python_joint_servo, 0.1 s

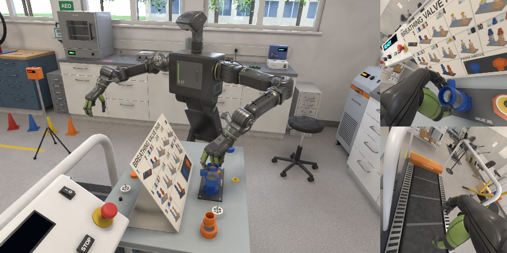R joints 22 69 -14 120 -128 78 -137, 454 -363 181, 1 3 -100, 99 -15 1, 64, tips 15 7 124, 24 86 126, 6 86 125, -10 41 66, -22 39 59. L joints 90 69 -103 89 105 -43 -24, 521 359 135, -1 1 -100, -80 60 1, 42, tips 16 -18 124, 24 -75 125, 6 -74 125, -9 -41 58, -21 -40 52. Torso joints 460. Base. Camera 1289 674 692, -79 -44 -43, -50 87 3
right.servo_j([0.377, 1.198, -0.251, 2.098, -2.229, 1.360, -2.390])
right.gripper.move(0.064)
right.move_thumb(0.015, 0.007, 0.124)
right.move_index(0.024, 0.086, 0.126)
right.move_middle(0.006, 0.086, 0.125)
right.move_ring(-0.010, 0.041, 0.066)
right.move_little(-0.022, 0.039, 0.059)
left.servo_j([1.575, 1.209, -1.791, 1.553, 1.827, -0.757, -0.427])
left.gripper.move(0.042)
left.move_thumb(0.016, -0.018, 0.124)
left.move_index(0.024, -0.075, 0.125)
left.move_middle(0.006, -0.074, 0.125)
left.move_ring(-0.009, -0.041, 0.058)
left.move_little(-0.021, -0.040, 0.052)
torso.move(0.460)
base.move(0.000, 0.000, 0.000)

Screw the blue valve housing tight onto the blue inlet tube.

right.move_ring(-0.010, 0.041, 0.065)
right.move_little(-0.021, 0.039, 0.059)
left.servo_j([1.492, 1.131, -1.679, 1.356, 2.103, -0.967, -0.971])
left.gripper.move(0.027)
left.move_thumb(0.016, -0.036, 0.121)
left.move_index(0.023, -0.065, 0.124)
left.move_middle(0.006, -0.067, 0.123)
left.move_ring(-0.010, -0.041, 0.057)
